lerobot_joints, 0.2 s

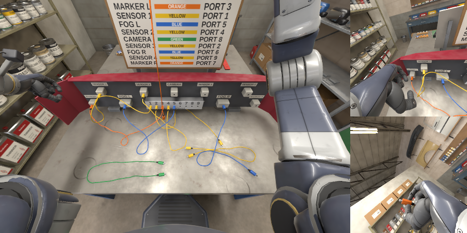R joints 11 105 -32 67 -95 35 -99, 499 67 1623, -16 95 25, 94 8 33, 3, tips 16 34 106, 18 57 109, 7 45 62, -10 43 56, -22 42 51. L joints 84 73 -53 97 -109 85 -142, 473 447 1104, 19 -33 -93, -87 -50 0, 15, tips 18 -26 106, 17 -69 107, 6 -44 74, -10 -41 66, -22 -40 59. Torso joints 581. Base. Head 0 52. Camera 109 2 1435, 61 0 -79, 0 -100 0
{"right_j1.pos": 11.4, "right_j2.pos": 105.2, "right_j3.pos": -32.2, "right_j4.pos": 67.3, "right_j5.pos": -95.0, "right_j6.pos": 35.1, "right_j7.pos": -98.8, "right_grip.pos": 3, "right_thumb_x.pos": 16.3, "right_thumb_y.pos": 33.6, "right_thumb_z.pos": 106.4, "right_index_x.pos": 18.4, "right_index_y.pos": 57.3, "right_index_z.pos": 108.6, "right_middle_x.pos": 6.7, "right_middle_y.pos": 45.1, "right_middle_z.pos": 62.5, "right_ring_x.pos": -9.9, "right_ring_y.pos": 43.3, "right_ring_z.pos": 56.1, "right_little_x.pos": -21.9, "right_little_y.pos": 41.9, "right_little_z.pos": 50.5, "left_j1.pos": 84.4, "left_j2.pos": 73.3, "left_j3.pos": -52.8, "left_j4.pos": 97.1, "left_j5.pos": -109.2, "left_j6.pos": 85.3, "left_j7.pos": -141.9, "left_grip.pos": 16, "left_thumb_x.pos": 17.6, "left_thumb_y.pos": -25.8, "left_thumb_z.pos": 106.0, "left_index_x.pos": 17.3, "left_index_y.pos": -68.6, "left_index_z.pos": 107.5, "left_middle_x.pos": 6.3, "left_middle_y.pos": -43.5, "left_middle_z.pos": 74.3, "left_ring_x.pos": -9.9, "left_ring_y.pos": -40.6, "left_ring_z.pos": 66.1, "left_little_x.pos": -21.6, "left_little_y.pos": -39.5, "left_little_z.pos": 59.3, "t1.pos": 581.2, "forward.pos": 0.0, "left.pos": 0.0, "turn_left.pos": 0.0, "pan.pos": -0.1, "tilt.pos": 52.0}

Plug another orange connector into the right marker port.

{"right_j1.pos": 11.4, "right_j2.pos": 105.2, "right_j3.pos": -32.2, "right_j4.pos": 67.3, "right_j5.pos": -95.0, "right_j6.pos": 35.1, "right_j7.pos": -98.8, "right_grip.pos": 0, "right_thumb_x.pos": 17.3, "right_thumb_y.pos": 42.9, "right_thumb_z.pos": 102.1, "right_index_x.pos": 20.3, "right_index_y.pos": 45.4, "right_index_z.pos": 101.6, "right_middle_x.pos": 6.7, "right_middle_y.pos": 45.1, "right_middle_z.pos": 62.6, "right_ring_x.pos": -10.2, "right_ring_y.pos": 43.8, "right_ring_z.pos": 55.5, "right_little_x.pos": -21.3, "right_little_y.pos": 41.1, "right_little_z.pos": 50.9, "left_j1.pos": 84.4, "left_j2.pos": 73.3, "left_j3.pos": -52.8, "left_j4.pos": 97.1, "left_j5.pos": -109.2, "left_j6.pos": 85.3, "left_j7.pos": -142.0, "left_grip.pos": 16, "left_thumb_x.pos": 17.6, "left_thumb_y.pos": -25.8, "left_thumb_z.pos": 106.0, "left_index_x.pos": 17.2, "left_index_y.pos": -69.3, "left_index_z.pos": 107.6, "left_middle_x.pos": 6.3, "left_middle_y.pos": -43.5, "left_middle_z.pos": 74.4, "left_ring_x.pos": -10.0, "left_ring_y.pos": -40.7, "left_ring_z.pos": 65.5, "left_little_x.pos": -21.2, "left_little_y.pos": -39.6, "left_little_z.pos": 59.1, "t1.pos": 581.2, "forward.pos": 0.0, "left.pos": -0.1, "turn_left.pos": 0.0, "pan.pos": -0.3, "tilt.pos": 52.0}
